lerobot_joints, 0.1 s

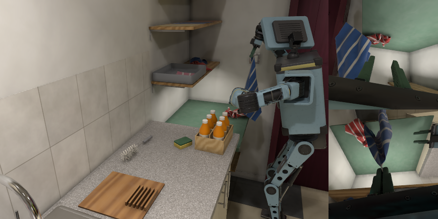R joints 146 38 -77 117 121 -105 -105, 311 -146 1337, 31 1 -95, -16 99 -5, 2. L joints 97 56 -103 134 -117 25 5, 360 55 1026, 22 -79 -57, 97 18 13, 39. Torso joints 494. Base. Camera 99 1811 1659, 39 -85 -36, -91 -41 -2
{"right_j1.pos": 145.9, "right_j2.pos": 38.5, "right_j3.pos": -77.2, "right_j4.pos": 116.8, "right_j5.pos": 120.8, "right_j6.pos": -104.7, "right_j7.pos": -104.7, "right_grip.pos": 2, "left_j1.pos": 97.4, "left_j2.pos": 55.8, "left_j3.pos": -103.1, "left_j4.pos": 134.2, "left_j5.pos": -116.9, "left_j6.pos": 24.7, "left_j7.pos": 5.3, "left_grip.pos": 36, "t1.pos": 493.7, "forward.pos": 0.0, "left.pos": 0.0, "turn_left.pos": 0.0}

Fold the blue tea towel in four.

{"right_j1.pos": 145.0, "right_j2.pos": 38.0, "right_j3.pos": -75.8, "right_j4.pos": 117.0, "right_j5.pos": 121.1, "right_j6.pos": -105.5, "right_j7.pos": -112.2, "right_grip.pos": 4, "left_j1.pos": 97.3, "left_j2.pos": 55.8, "left_j3.pos": -103.1, "left_j4.pos": 134.2, "left_j5.pos": -116.9, "left_j6.pos": 24.7, "left_j7.pos": 5.3, "left_grip.pos": 36, "t1.pos": 494.0, "forward.pos": 0.1, "left.pos": 0.0, "turn_left.pos": 0.0}
